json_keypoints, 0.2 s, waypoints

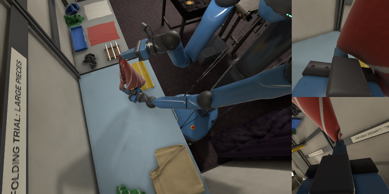R 591 -171 1322, 89 -29 -35, 40 87 28, 3. L 651 -188 983, 63 -76 -17, -77 -64 1, 3. Base. Camera 626 281 1826, -11 -39 -91, -94 34 -4
{"right": {"points": [483.7, -135.9, 1363.9, 586.2, -180.9, 1319.2, 595.1, -161.2, 1325.6]}, "left": {"points": [575.7, -97.4, 1003.0, 642.4, -195.7, 982.7, 659.8, -181.3, 982.6]}, "base": [0.0, 0.0, 0.000]}

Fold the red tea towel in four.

{"right": {"points": [479.5, -139.1, 1364.7, 581.9, -184.4, 1320.3, 590.9, -164.9, 1326.8]}, "left": {"points": [572.5, -100.5, 1004.8, 640.2, -198.0, 984.4, 655.6, -185.2, 984.4]}, "base": [0.1, -0.3, 0.000]}
